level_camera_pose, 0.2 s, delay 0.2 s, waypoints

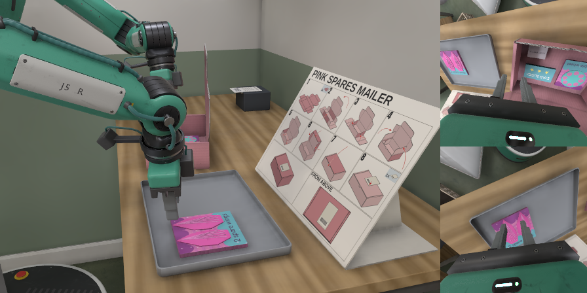R -87 354 623, 3 96 28, -6 -28 96, 30. L -128 299 978, 15 96 -25, 4 24 97, 31. Base. Camera 436, 0 36 93, 100 0 0
R478588406503596528494472596030 L468575495515596475504524597031 B500500500

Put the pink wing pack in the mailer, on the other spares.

R496592398503591542478459589030 L472580467518592466491536593031 B500500499
